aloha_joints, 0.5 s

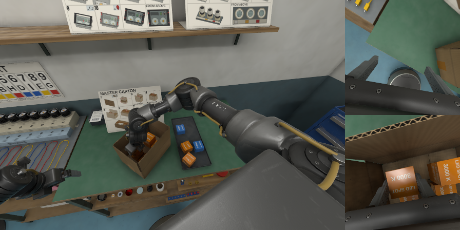R joints 80 10 -110 90 -55 -26 -42, 548 -33 105, 30 16 -94, 47 -89 0, 57. L joints 101 44 -124 124 -53 -23 -18, 485 269 202, 31 -10 -94, -3 -99 10, 110. Torso joints 857. Base. Head -29 45. Camera 121 -39 755, 61 -34 -71, -49 -87 0
[1.760, 0.770, -2.160, 2.161, -0.917, -0.409, -0.318, 1.00, 1.390, 0.173, -1.914, 1.565, -0.957, -0.446, -0.739, 0.52, 0.857, 0.000, 0.000, 0.000, -0.510, 0.790]

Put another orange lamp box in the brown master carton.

[1.758, 0.770, -2.161, 2.161, -0.916, -0.410, -0.319, 1.00, 1.389, 0.168, -1.939, 1.555, -0.929, -0.443, -0.743, 0.44, 0.858, 0.000, 0.000, 0.000, -0.509, 0.790]
